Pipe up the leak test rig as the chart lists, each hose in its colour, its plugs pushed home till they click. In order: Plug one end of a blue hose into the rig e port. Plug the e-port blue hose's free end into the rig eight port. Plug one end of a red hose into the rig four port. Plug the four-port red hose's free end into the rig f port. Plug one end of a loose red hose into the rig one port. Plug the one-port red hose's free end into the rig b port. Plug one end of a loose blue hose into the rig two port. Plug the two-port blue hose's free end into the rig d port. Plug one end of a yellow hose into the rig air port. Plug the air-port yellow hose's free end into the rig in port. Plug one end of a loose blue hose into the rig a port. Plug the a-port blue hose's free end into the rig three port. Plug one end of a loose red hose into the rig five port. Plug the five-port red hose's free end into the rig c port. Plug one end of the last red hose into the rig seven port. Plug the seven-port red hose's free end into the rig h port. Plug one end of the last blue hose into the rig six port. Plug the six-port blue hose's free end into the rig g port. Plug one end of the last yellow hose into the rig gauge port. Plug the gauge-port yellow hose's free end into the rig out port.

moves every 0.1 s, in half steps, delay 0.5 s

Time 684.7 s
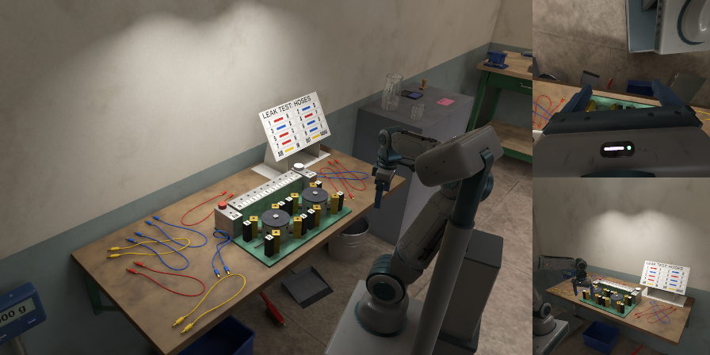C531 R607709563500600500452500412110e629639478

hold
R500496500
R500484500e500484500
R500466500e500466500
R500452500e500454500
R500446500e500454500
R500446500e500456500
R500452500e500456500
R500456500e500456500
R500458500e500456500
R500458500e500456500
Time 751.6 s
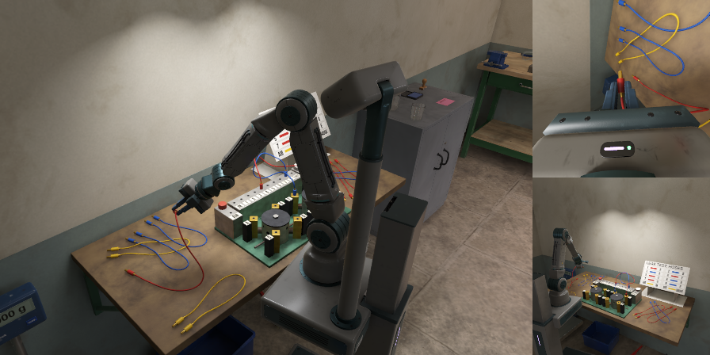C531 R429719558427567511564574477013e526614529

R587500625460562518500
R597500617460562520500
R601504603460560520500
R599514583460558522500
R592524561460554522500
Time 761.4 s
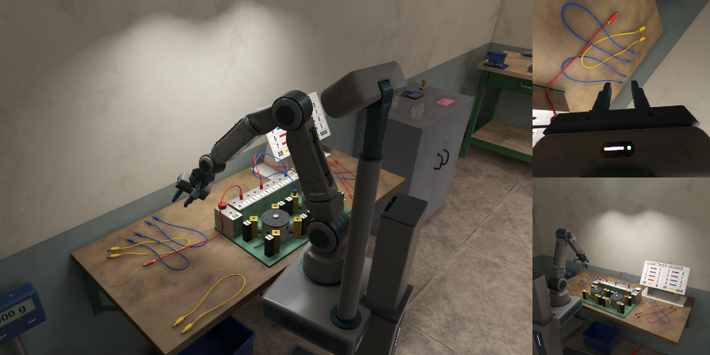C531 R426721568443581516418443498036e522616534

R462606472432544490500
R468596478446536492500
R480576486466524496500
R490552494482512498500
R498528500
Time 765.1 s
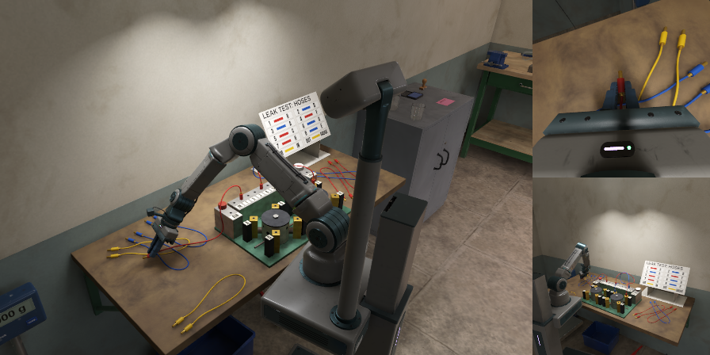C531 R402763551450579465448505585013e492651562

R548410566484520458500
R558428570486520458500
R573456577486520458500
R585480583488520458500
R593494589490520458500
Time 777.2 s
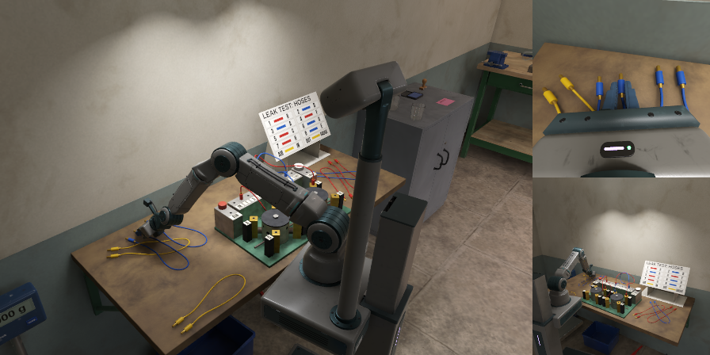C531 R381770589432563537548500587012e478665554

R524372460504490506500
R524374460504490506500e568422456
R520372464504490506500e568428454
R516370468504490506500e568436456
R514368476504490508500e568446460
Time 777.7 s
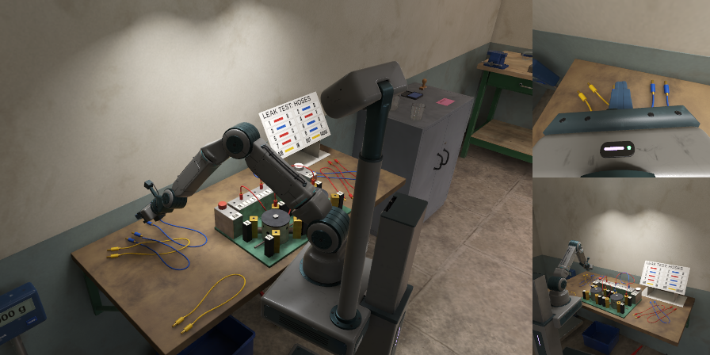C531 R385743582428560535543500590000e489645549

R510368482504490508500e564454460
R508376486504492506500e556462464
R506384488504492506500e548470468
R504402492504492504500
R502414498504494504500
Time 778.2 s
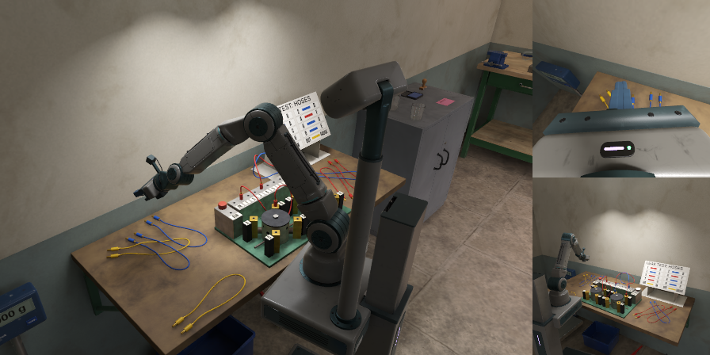C531 R390711572422554530535498594000e506625538

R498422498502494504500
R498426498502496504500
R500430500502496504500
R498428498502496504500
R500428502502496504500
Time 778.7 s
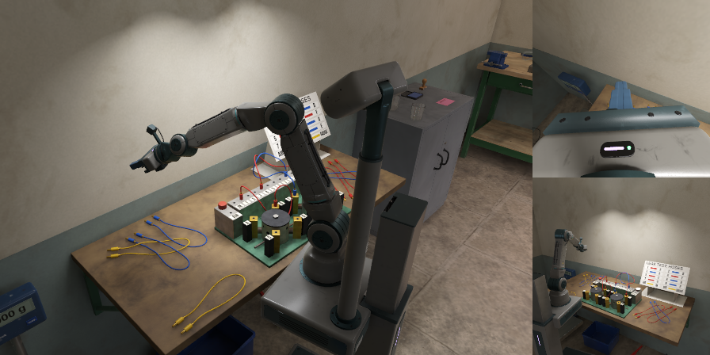C531 R393681569417549526528497596000e519616529

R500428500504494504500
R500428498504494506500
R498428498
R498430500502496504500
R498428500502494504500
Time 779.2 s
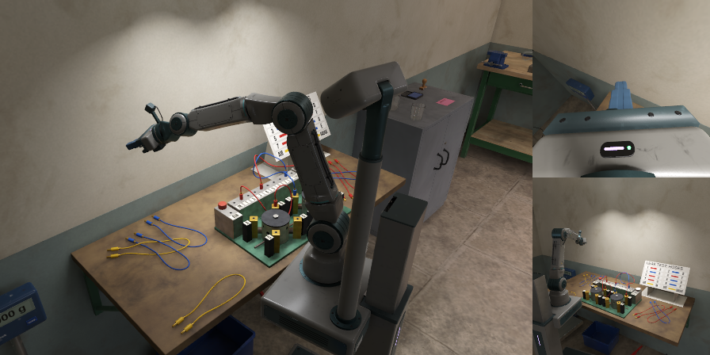C531 R392662568414545524524496597000e524614526

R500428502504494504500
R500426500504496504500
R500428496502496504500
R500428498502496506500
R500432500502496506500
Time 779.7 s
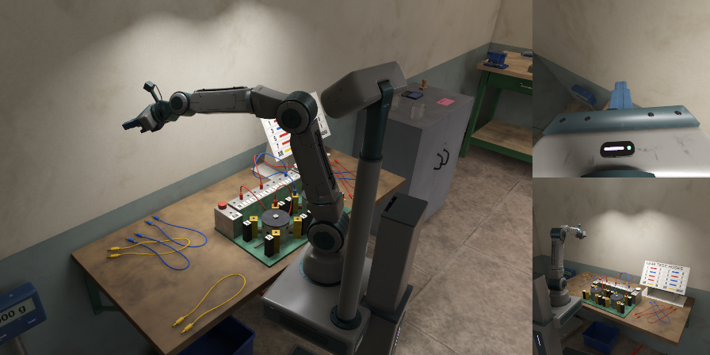C531 R392644568412542521520494598000e527613524

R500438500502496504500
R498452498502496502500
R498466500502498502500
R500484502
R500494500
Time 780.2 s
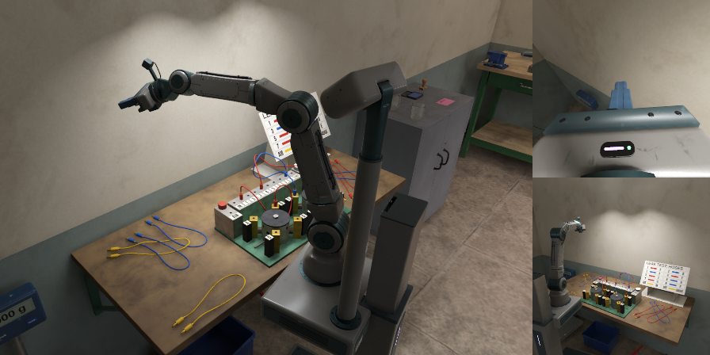C531 R392626568409538518516492598000e527613524

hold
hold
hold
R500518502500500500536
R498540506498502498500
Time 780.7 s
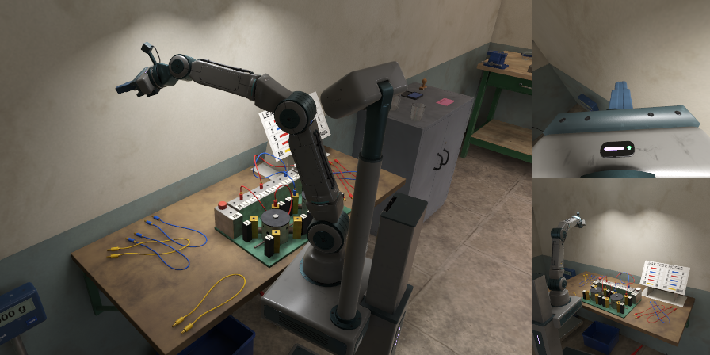C531 R392615568408536517514491599000e526613525

R494574512498504496500
R492600516496506496500
R492622518496508496500
R494626518496510496500
R492630518496510494500
R492630518496508494500
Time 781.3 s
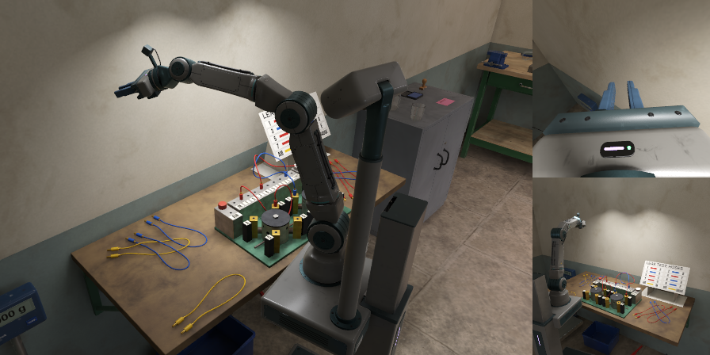C531 R392618568408536517515491599036e526613525

R492632520496508494500
R494630520496510494500
R492630518496510494500
R492630516496508496500
R492630520496508496500
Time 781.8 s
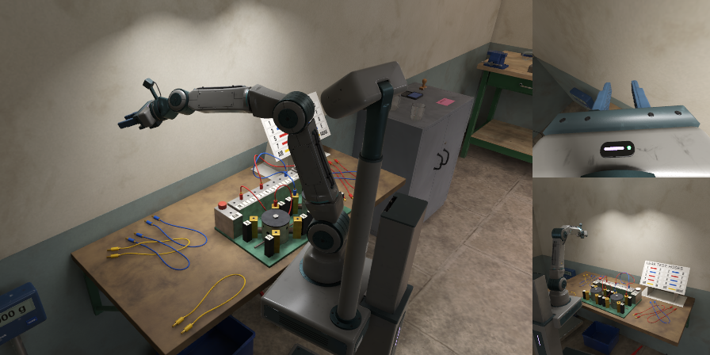C531 R390647572411540522521494598036e524614527

R494628522496508496500e456540554
R492628516496510496500e448544544
R490628514496510496500
R492630518496510494500
R492630522496508496500
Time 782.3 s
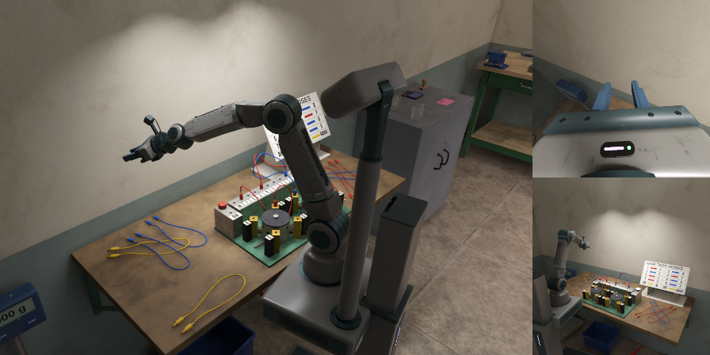C531 R388680577415545527529496596036e516620537

R492630518496508496500
R494630520496510496500
R492626518498510496500e446576530
R492624516498510496500e448580526
R494614514498508496500e456578524
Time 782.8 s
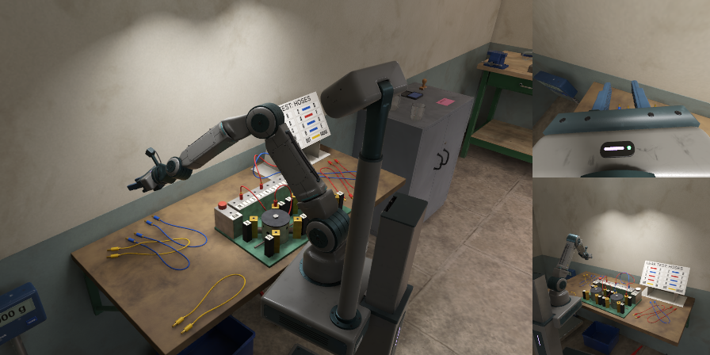C531 R386712582419549533537498593036e504632550

R496600512498506498500e466570522
R498568508e478550516
R500542502
R500516500
hold
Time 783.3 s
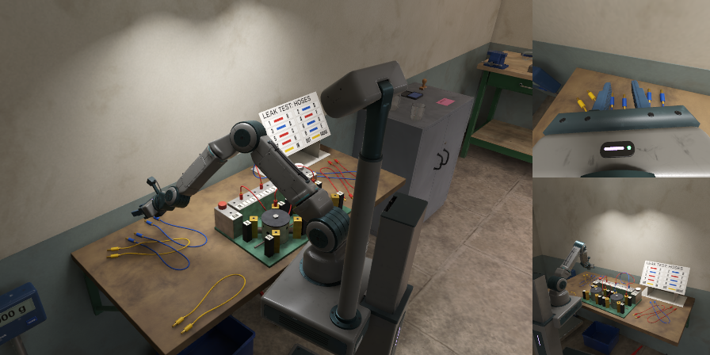C531 R384745586424553537544499590036e491651561

hold
hold
hold
R498512500498500498492
R494526500
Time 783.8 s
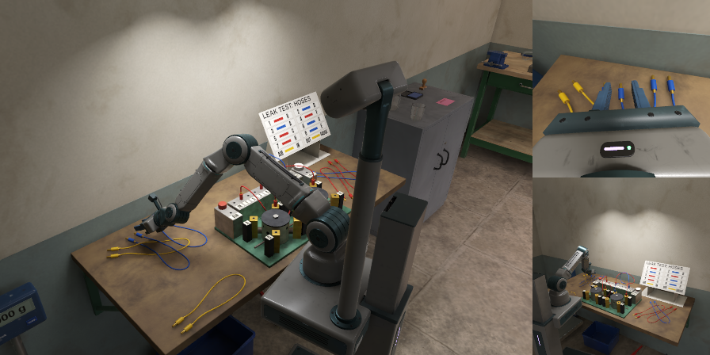C531 R384761588426554539546500589036e486662564

R492538500498502496500
R492540500498502496500
R494534500
R498528502
R498518502
R500512500
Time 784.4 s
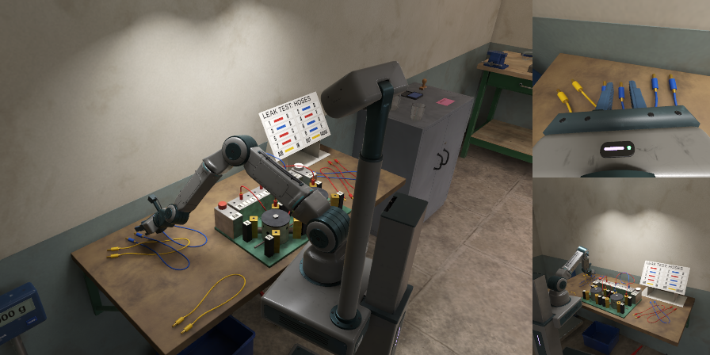C531 R383763588426555539546500589028e485664565

hold
hold
R500500500
R500500500500500500472
hold
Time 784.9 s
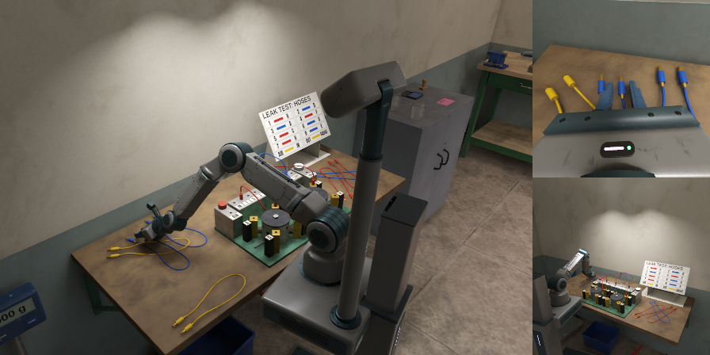C531 R382771588427557539547500588028e482670565

hold
hold
hold
hold
R500486498
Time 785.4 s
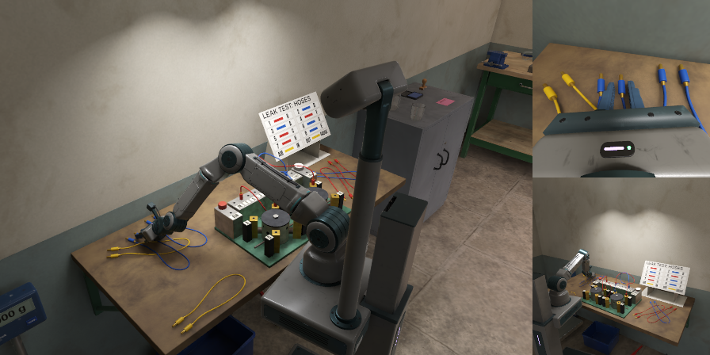C531 R382772588427557539547500588013e482671565

R502468498
R506436492500498502500
R512412484500496502500e528426482
R516388476502494504500e538408474
R520376468504492504500e548404470
R522372464504490506500e556406470
R522372462504490506500
R520372462504490506500
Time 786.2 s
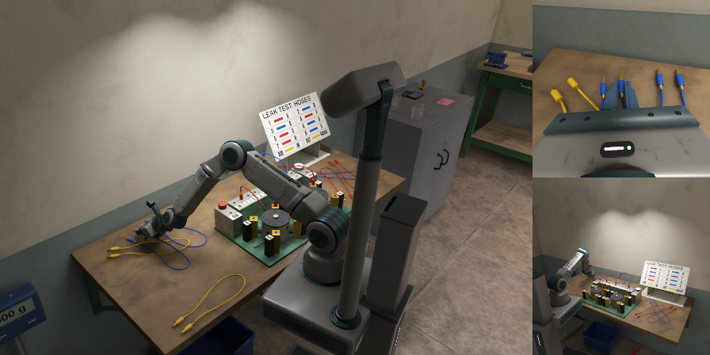C531 R382766587427556538547500588012e484666564

R520372464504490504500
R518370470504490506500
R516368476504490506500
R512368480504490506500
R508368484504492506500
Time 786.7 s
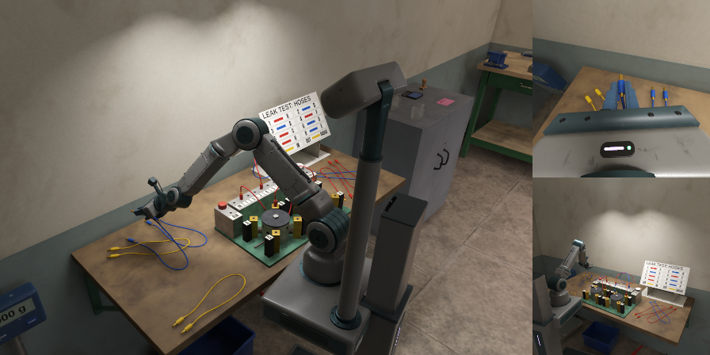C531 R387736580422552535540500592012e496643557

R506374488502492506500
R504386490502492506500
R504402494504494504500
R502414496504494504500
R500424496502494504500
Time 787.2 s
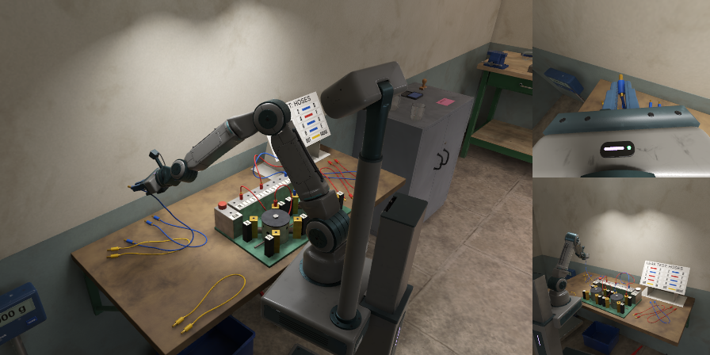C531 R391703572417547529532498595012e512625546

R500428500502496504500
R500428500502496504500
R498428498502496504500
R500428500502496504500
R500428500502494504500
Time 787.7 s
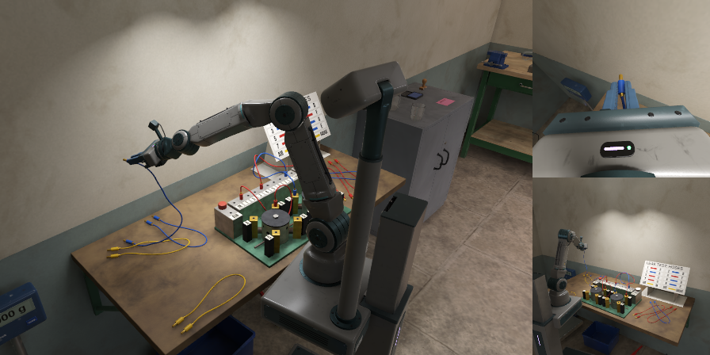C531 R392676570413542525526497596012e522617536

R500428500502494504500
R500428502502496504500e510494494
R500428500502496504500e508496494
R500428500504496504500e506498496
R500428498504496504500
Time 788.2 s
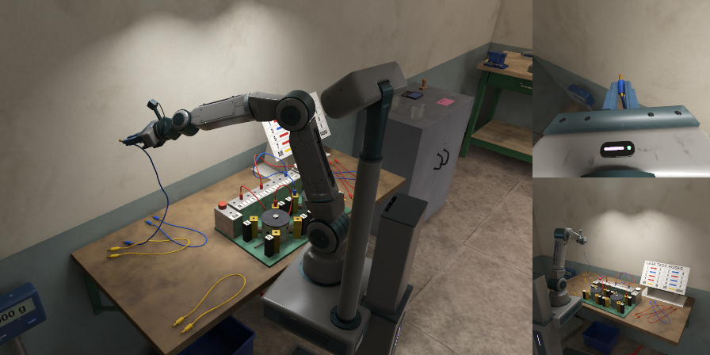C531 R392658570411539522523496597012e526614530

R500428500502496504500
R500428498502496504500
R500428500502496504500
R500432500502496504500
R498438500502496504500
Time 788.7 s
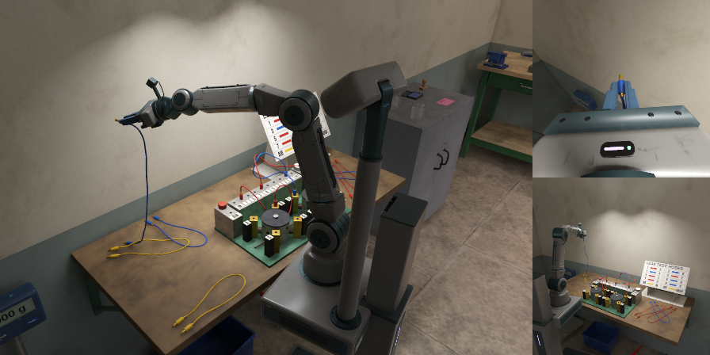C531 R392640570409536519519494598012e528613528

R498450500502496502500
R500466500
R500484500
R500494500
hold
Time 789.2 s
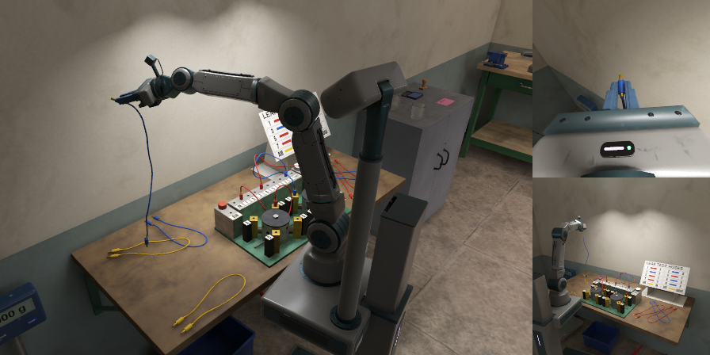C531 R391622569407533517515493599012e528613527

hold
hold
hold
hold
hold
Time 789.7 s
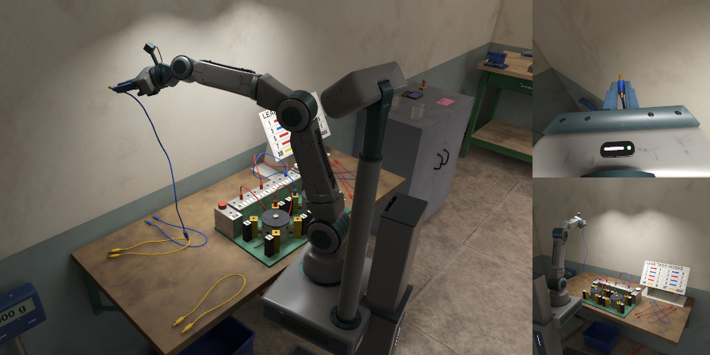C531 R391614569406532515514492599012e527613528

hold
hold
hold
hold
hold
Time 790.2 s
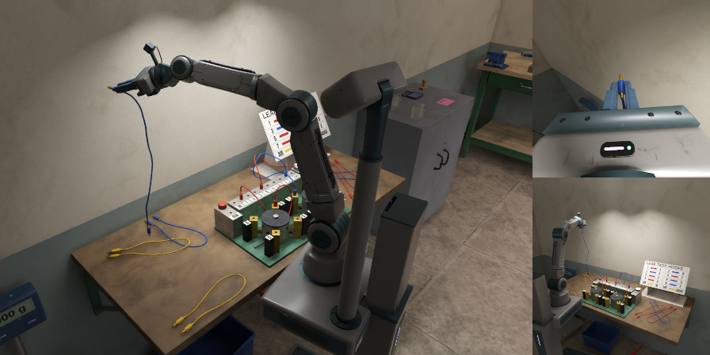C531 R391614569406532515514492599012e527613528

hold
hold
hold
hold
hold
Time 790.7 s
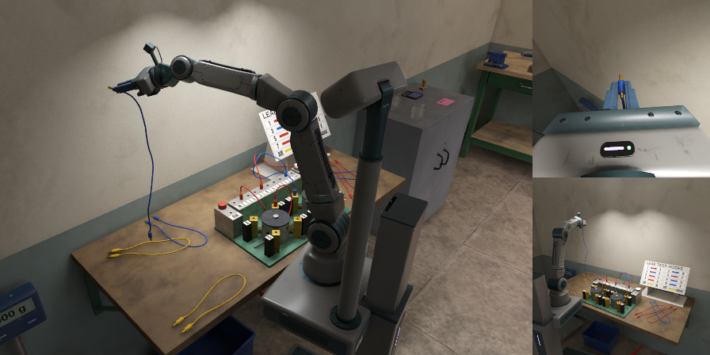C531 R391614569406532515514492599012e527613528

hold
hold
hold
hold
hold
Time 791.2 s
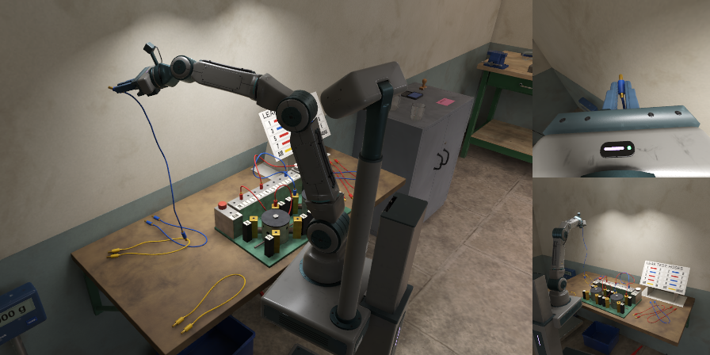C531 R391614569406532515514492599012e527613528

hold
hold
hold
hold
hold
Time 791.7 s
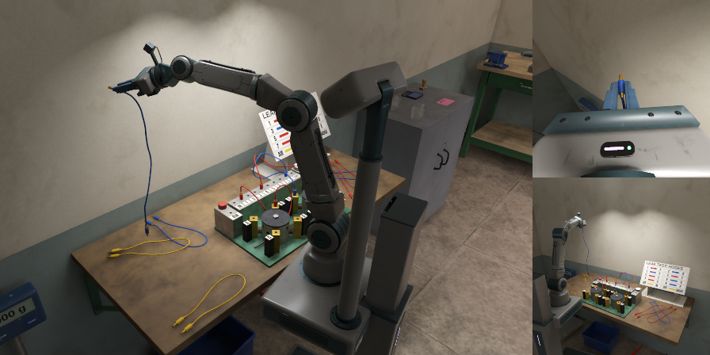C531 R391614569406532515514492599012e527613528

hold
hold
hold
hold
hold
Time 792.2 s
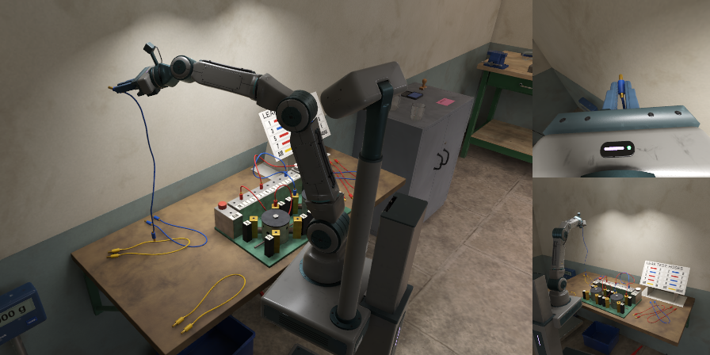C531 R391614569406532515514492599012e527613528

hold
hold
hold
hold
hold
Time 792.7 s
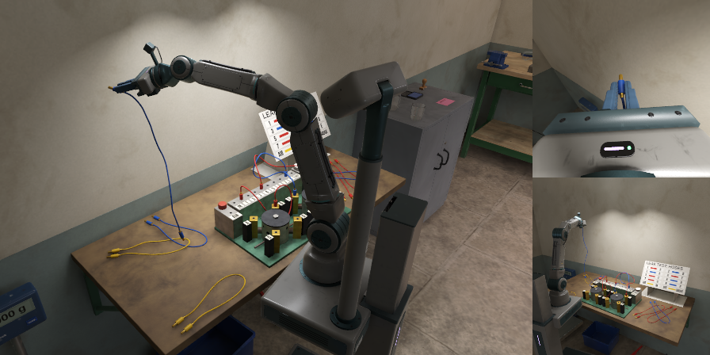C531 R391614569406532515514492599012e527613528

hold
hold
hold
hold
hold
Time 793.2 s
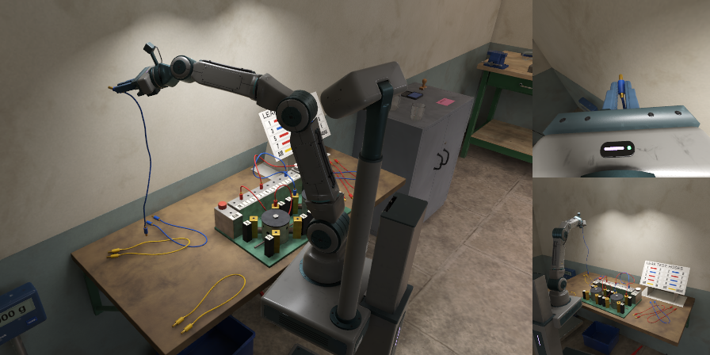C531 R391614569406532515514492599012e527613528

hold
hold
hold
hold
hold
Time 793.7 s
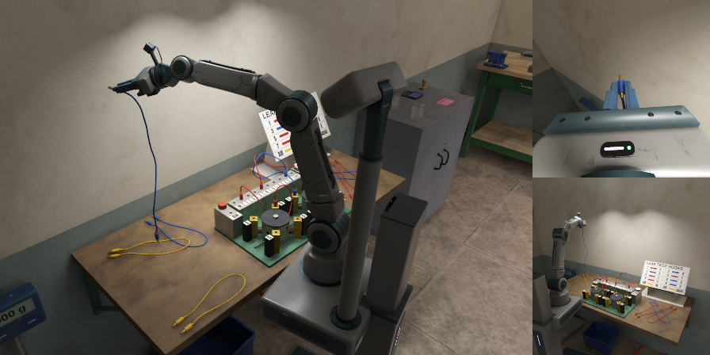C531 R391614569406532515514492599012e527613528

hold
hold
hold
R502500482504496498500
R502502458508492496500
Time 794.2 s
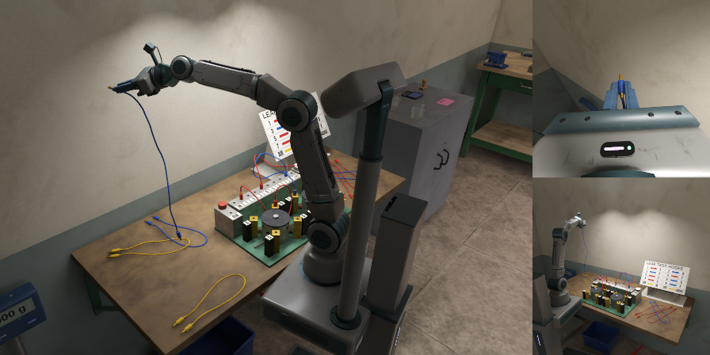C531 R391614569406532515514492599012e527613528

R501502420514484492500
R499506394518478488500
R501526394522478482500
R501552410522480476500
R502588440520482472500
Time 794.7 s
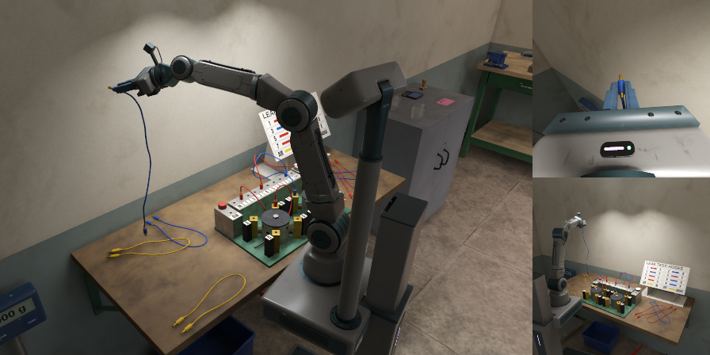C531 R391615569406532515513491599012e527613528

R504616468518486466500
R506634488518488462500
R512634500518490462500
R526626516518492462500
R544612536518496464500
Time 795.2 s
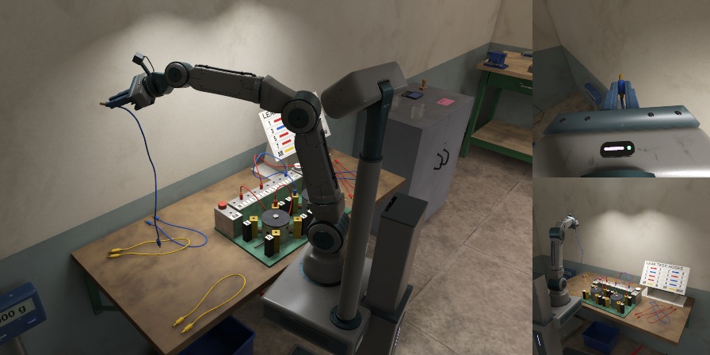C531 R391620546409542506495475597012e529612522

R564596558518500466500
R581584573518504466500
R589576581516506466500
R591574585516506466500
R591576583514506466500
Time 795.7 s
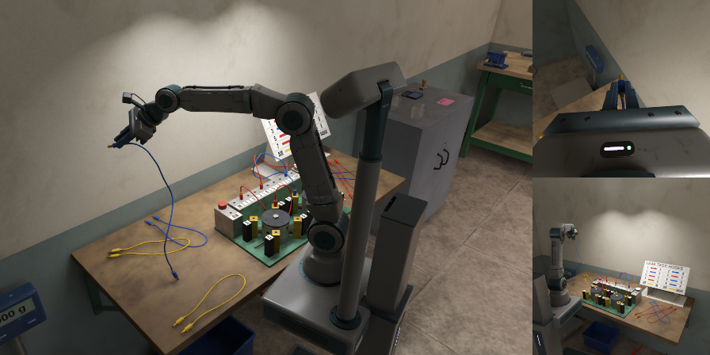C531 R394651542425566505476465591012e525613522

R591576583512506464500
R593572583512506464500
R593570583510506464500
R595562583510508466500
R597552587508510468500e496504524
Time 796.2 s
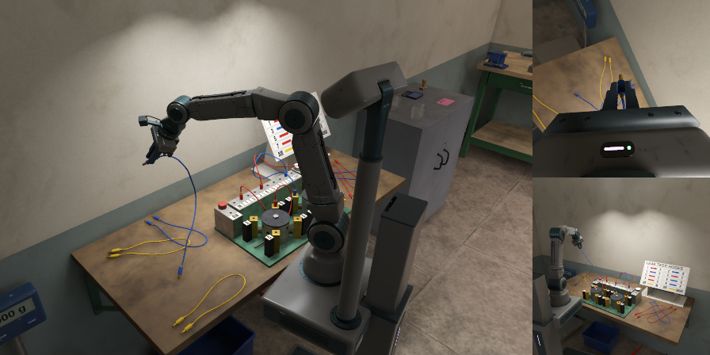C531 R413672560448583518467461586012e528612523

R599538589508510470500
R603528593508510470500
R603522593508512470500
R603522591508512470500
R597534585504510468500
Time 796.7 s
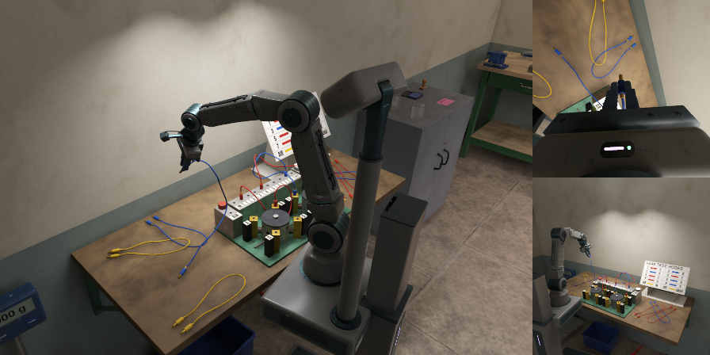C531 R437690581476593528460464584012e528613526

R589552575500506466500
R576576563496504462500
R566596554492500458500
R558608546490498458500
R550608540490496460500
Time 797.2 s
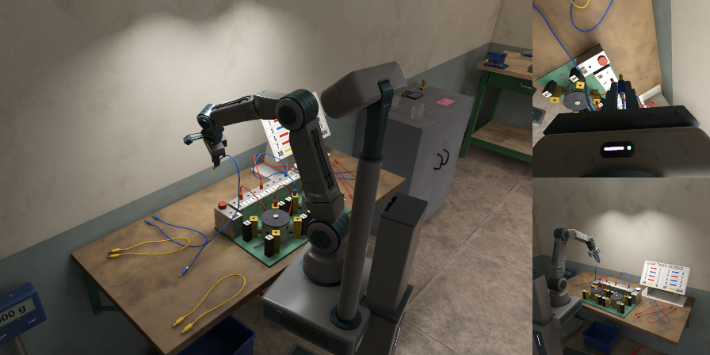C531 R462698604503594535459469586012e527614532

R538596530492496470500e446556554
R526582520494498480500
R514558510
R504538502
R498516498
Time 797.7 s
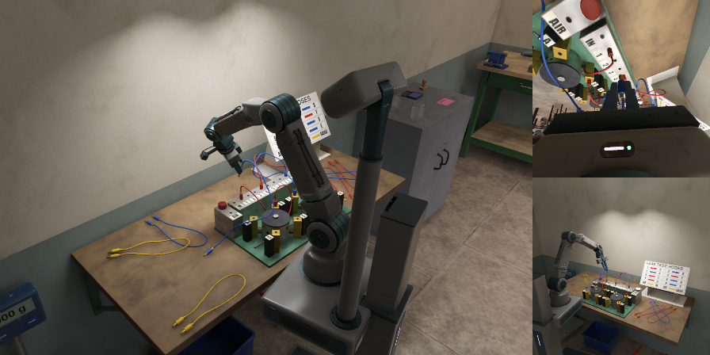C531 R481718619534589530454488588012e514623544

hold
hold
R500500500
hold
hold
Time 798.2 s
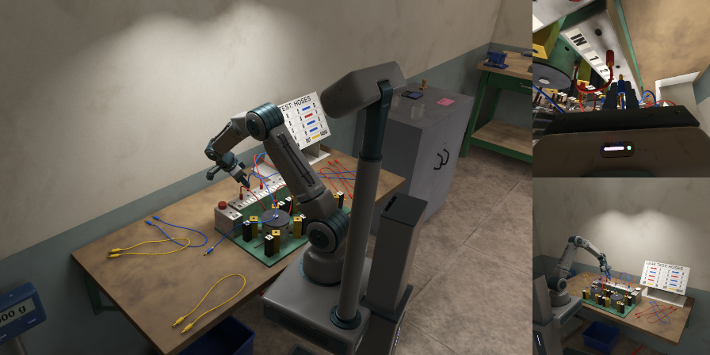C531 R487736624547584526451500587012e505633554

R502506498500500498500
R504512496
R504516496
R504516498
R502516498
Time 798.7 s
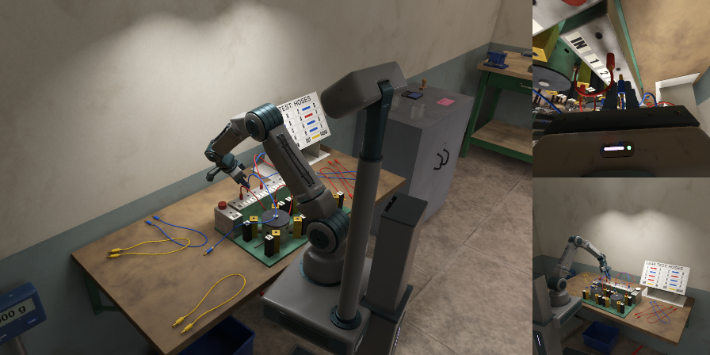C531 R487737624547584527451500587012e504634554

R500516500
R500516500
R502518500
R502514502
hold
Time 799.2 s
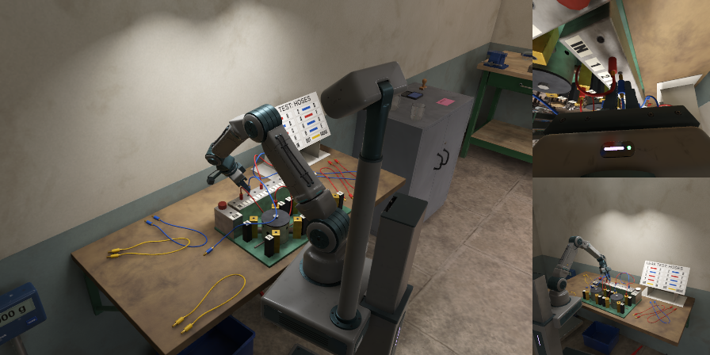C531 R488740623548584527451500587012e503635554

hold
R502516502
R502526502
R502532502
R502536502498500502500
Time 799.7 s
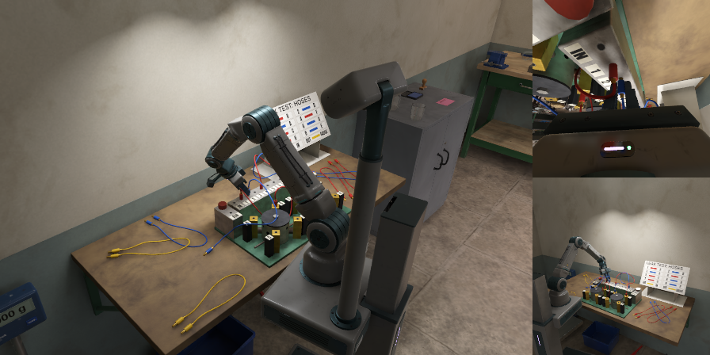C531 R488743623548584527451500587013e502636555

hold
hold
R504528502
hold
hold
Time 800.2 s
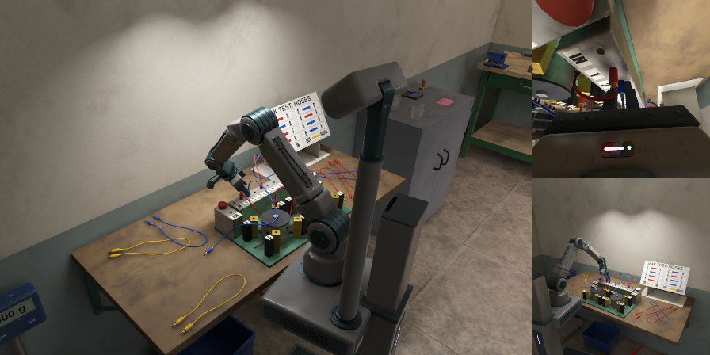C531 R487745623548583527451500587013e501637555

R502518502
R502510502498500500500
R502502500
R500498500
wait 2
R502498500500500500514
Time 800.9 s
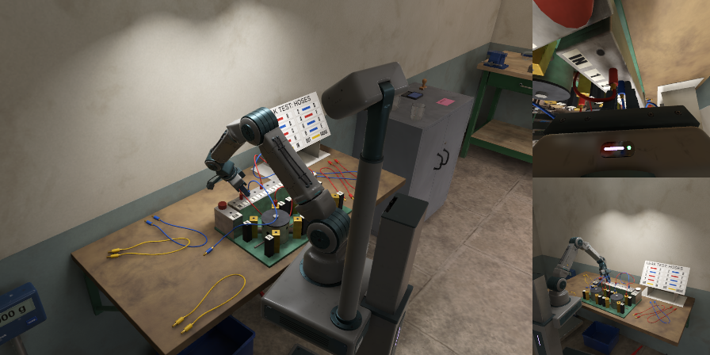C531 R487745623548583527451500587013e501637555

hold
R500500500
R498500500
R498498500
R496488496
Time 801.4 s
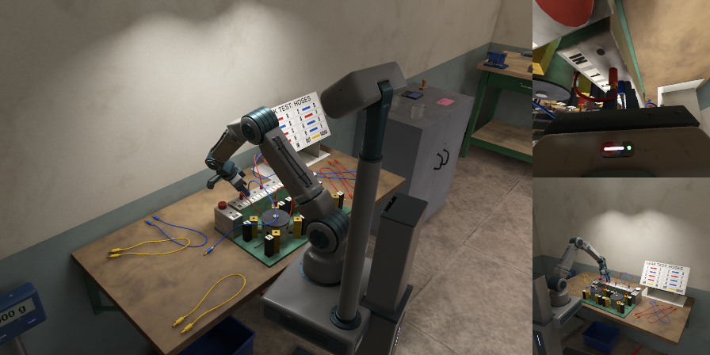C531 R487745623548584526451500587013e501637555

R488474496
R474454508
R462438524
R458426546
R460422552500500500509e504510522
